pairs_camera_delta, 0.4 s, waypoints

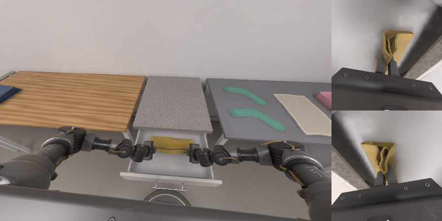R 155 281 775, -23 18 96, -5 98 -19, 7. L -82 269 786, 29 20 94, 6 -98 19, 8. Base. Head 5 48. Camera 827, 0 -67 -74

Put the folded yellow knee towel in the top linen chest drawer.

R: position x=-2 y=+22 z=-3 rotation rx=+1.9 ry=+0.2 rz=-0.1 grip=-3 | L: position x=-3 y=+24 z=-3 rotation rx=+1.5 ry=+0.0 rz=+0.1 grip=-1 | base forward=+0 left=+0 turn_left=+0.0 | head pan=+0.1 tilt=+0.0
